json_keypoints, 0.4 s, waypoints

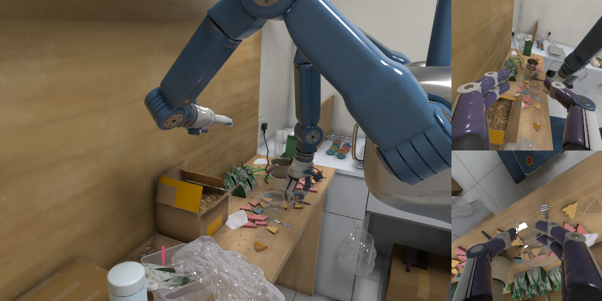R 380 -209 83, 10 -5 -99, 46 89 0, 30, tips 0 -24 145, 12 22 147, -12 23 146. L 561 8 361, 0 -93 -38, -98 -7 17, 56, tips 0 37 146, 12 -36 147, -12 -36 146. Camera 125 786 607, 44 -83 -34, -89 -47 1
{"right": {"points": [368.8, -202.5, 202.1, 368.8, -230.5, 82.9, 391.8, -186.6, 82.8], "thumb": [0.0, -23.8, 145.3], "index": [11.5, 22.4, 146.8], "middle": [-11.5, 23.2, 146.2]}, "left": {"points": [561.0, 118.9, 406.6, 523.9, 5.0, 368.1, 598.3, 10.5, 354.9], "thumb": [0.0, 37.0, 145.7], "index": [11.5, -35.9, 146.8], "middle": [-11.5, -36.0, 146.4]}}

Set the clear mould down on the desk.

{"right": {"points": [368.5, -203.0, 159.3, 377.1, -228.7, 41.1, 393.3, -197.9, 40.8], "thumb": [0.0, -15.7, 143.1], "index": [11.5, 16.2, 145.4], "middle": [-11.5, 17.0, 145.1]}, "left": {"points": [561.4, 118.7, 406.6, 523.9, 4.8, 368.5, 598.3, 10.4, 354.3], "thumb": [0.0, 37.2, 145.8], "index": [11.5, -36.9, 146.8], "middle": [-11.5, -35.9, 146.7]}}
